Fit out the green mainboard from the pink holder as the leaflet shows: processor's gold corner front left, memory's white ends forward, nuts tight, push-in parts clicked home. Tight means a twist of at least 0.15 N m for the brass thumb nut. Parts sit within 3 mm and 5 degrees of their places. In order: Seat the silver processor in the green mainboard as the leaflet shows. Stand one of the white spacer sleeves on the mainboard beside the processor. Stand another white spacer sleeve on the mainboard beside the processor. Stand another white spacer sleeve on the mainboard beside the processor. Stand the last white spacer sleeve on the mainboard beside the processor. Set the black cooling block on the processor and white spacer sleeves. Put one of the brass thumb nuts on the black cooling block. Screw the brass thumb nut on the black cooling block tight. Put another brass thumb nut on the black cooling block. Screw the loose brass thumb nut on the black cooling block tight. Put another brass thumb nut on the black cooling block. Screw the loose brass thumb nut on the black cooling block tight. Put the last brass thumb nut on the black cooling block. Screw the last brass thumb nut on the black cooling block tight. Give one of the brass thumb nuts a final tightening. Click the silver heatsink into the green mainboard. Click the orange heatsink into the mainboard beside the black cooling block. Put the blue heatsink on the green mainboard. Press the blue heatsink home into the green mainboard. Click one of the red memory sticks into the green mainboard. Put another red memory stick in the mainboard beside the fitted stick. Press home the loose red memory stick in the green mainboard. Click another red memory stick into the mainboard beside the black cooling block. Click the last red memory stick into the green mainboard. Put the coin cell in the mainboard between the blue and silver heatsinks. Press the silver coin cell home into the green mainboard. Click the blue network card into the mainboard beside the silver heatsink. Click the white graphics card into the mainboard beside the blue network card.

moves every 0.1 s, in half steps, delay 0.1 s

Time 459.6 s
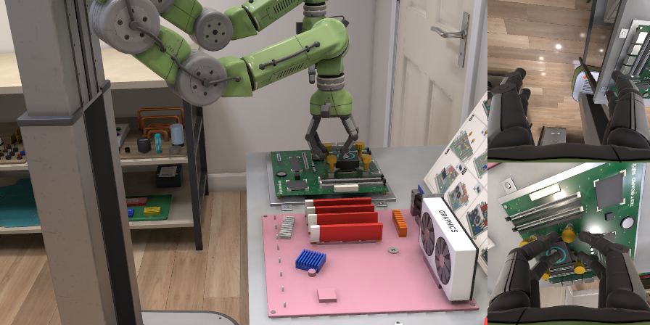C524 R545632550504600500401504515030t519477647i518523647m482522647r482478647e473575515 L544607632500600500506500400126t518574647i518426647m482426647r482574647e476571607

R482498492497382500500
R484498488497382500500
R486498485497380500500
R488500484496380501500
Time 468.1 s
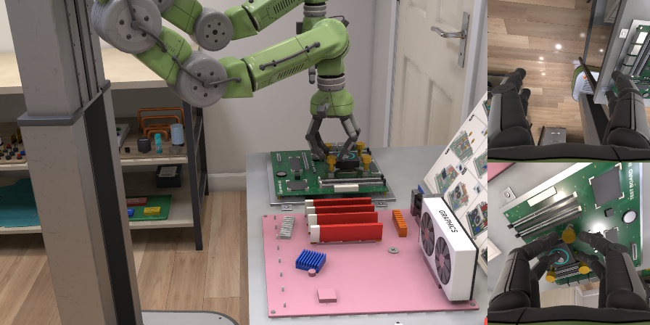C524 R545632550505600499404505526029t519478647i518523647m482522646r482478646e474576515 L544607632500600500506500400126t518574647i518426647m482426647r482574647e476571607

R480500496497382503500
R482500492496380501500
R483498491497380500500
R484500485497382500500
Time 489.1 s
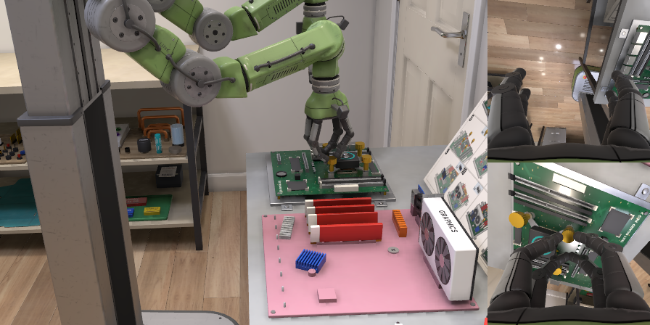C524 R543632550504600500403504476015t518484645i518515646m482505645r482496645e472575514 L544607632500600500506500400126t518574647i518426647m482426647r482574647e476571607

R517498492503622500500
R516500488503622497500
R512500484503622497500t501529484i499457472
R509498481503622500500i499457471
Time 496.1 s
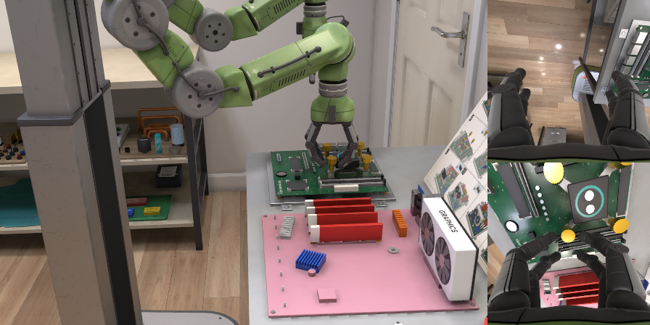C524 R543632541500600499599500483035t519472648i518523647m482521647r482478647e473580512 L544607632500600500506500400126t518574647i518426647m482426647r482574647e476571607

hold
Rt500504499
R499496499t500502500e504512502
R497482500
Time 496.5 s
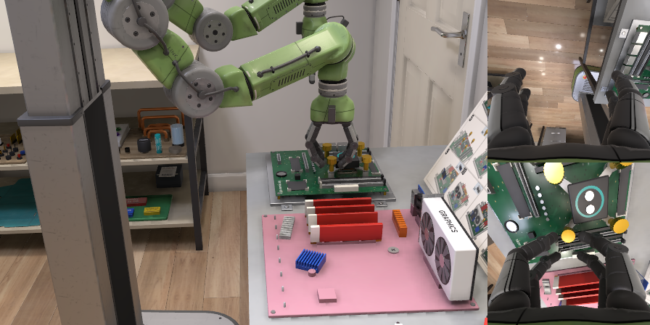C524 R543632541500600499599500483030t518477647i518522647m482521647r482478647e473580512 L544607632500600500506500400126t518574647i518426647m482426647r482574647e476571607

R499468501500498500500
R500462506500488500500
R500472508499476501500
R502480511499466501500
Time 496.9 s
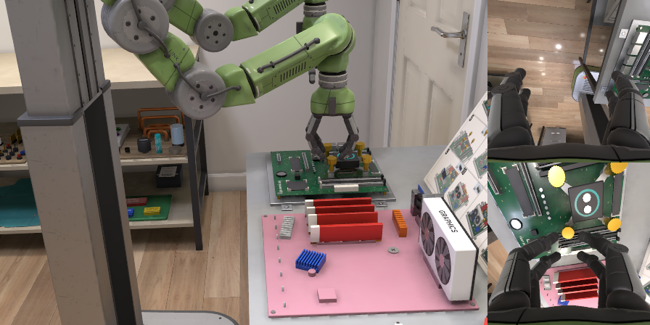C524 R544627542501600499599499487028t519478647i518522647m482522647r482478647e474580512 L544607632500600500506500400126t518574647i518426647m482426647r482574647e476571608

R505486514500462500500
R504490516500460500500
R504492516499460499500
R504494516499460499500
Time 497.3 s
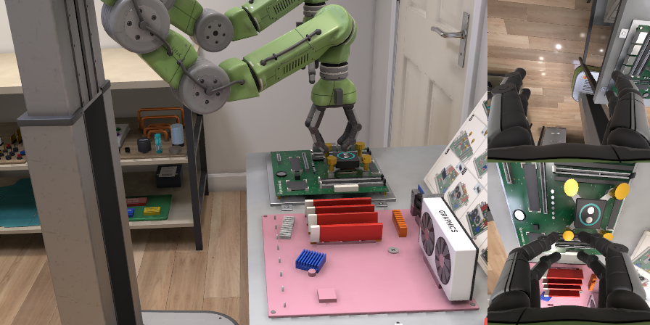C524 R544624545500600499599500513028t519478647i518522647m482522647r482478647e476579514 L544607632500600500506500400126t518574647i518426647m482426647r482574647e476571608

R504494516500460500500
R504496516500460500500
R504498516500460500500
R504498516500460500500
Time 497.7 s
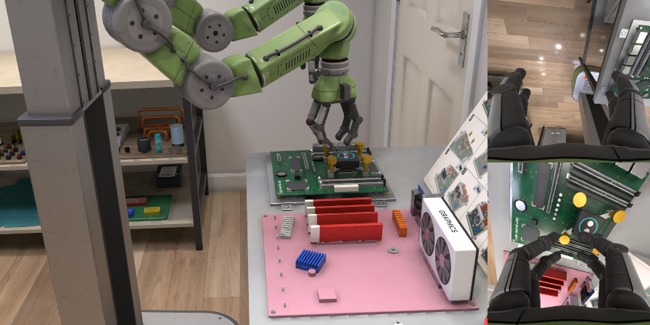C524 R546623548501600498591500541028t519478647i518522647m482522647r482478647e477577516 L544607632500600500506500400126t518574647i518426647m482426647r482574647e476571608

R504498516500462500500
R502498517500462500500
R502498517500460500500
R502500517501460499500
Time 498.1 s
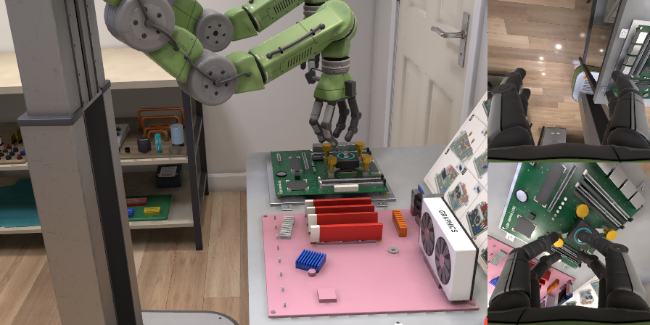C524 R547623552501600498576500565028t519478647i518522647m482522647r482478647e479576518 L544607632500600500506500400126t518574647i518426647m482426647r482574647e476571608

R502500517501460499500
R501502518500460500500
R501502518499460499500
R501502518499460499500
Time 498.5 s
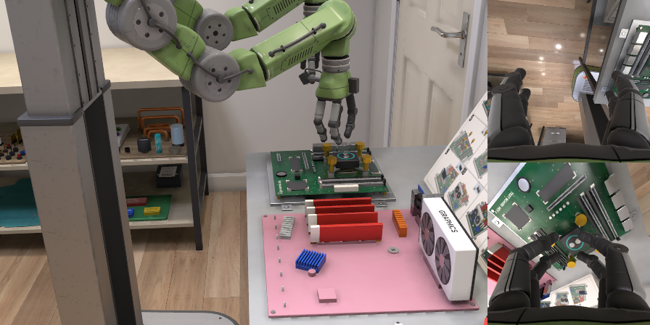C524 R548623556502600499554500584028t519478647i518522647m482522647r482478647e480575520 L544607632500600500506500400126t518574647i518426647m482426647r482574647e476571608

R501504518500460500500
R499504520500462500500
R501506518500462500500
R499510520500460500500
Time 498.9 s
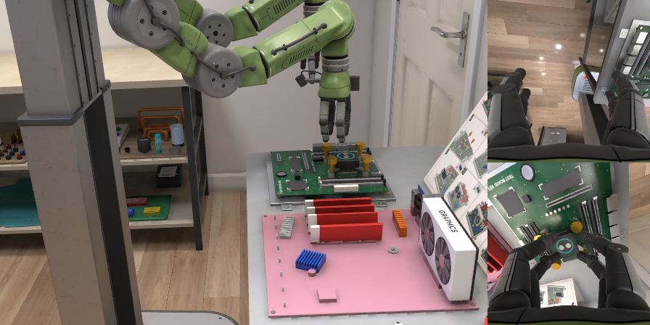C524 R548625561502600499525501597028t519478647i518522647m482522647r482478647e482573522 L544607632500600500506500400126t518574647i518426647m482426647r482574647e476571608

R499514517500462500500
R497522514500468500500
R498526510501476499500
R498526504501486499500
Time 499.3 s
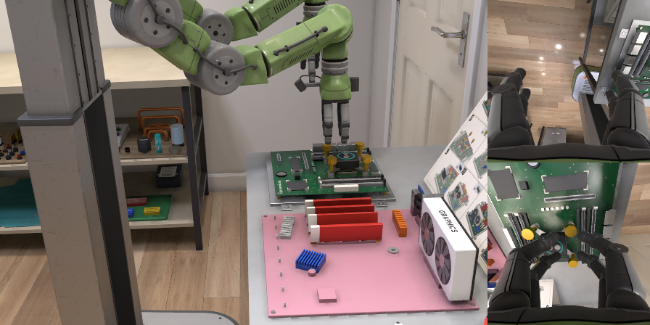C524 R548628564502600499502501600028t519478647i518522647m482522647r482478647e482573524 L544607632500600500506500400126t518574647i518426647m482426647r482574647e476571608

R500522500
R499512499
hold
hold
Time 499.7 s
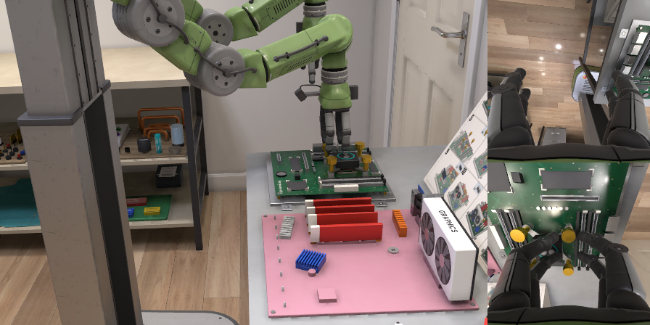C524 R549632565503600499496501600028t519478647i518522647m482522647r482478647e482574524 L544607632500600500506500400126t518574647i518426647m482426647r482574647e476571607

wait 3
R499500499t500506500i500495500m500495500r500505500
R499502499
Rt500506500i500495500m500494500r500505500
Rt500501500i500495500m500494500r500505500
